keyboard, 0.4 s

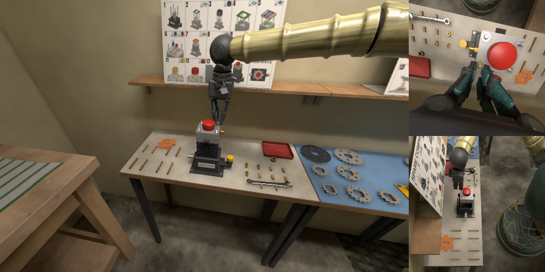R 58 287 538, 0 100 0, -96 0 28, 12. Camera 509, 0 57 82, 100 0 0

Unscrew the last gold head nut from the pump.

> d4 s1 e9 z15
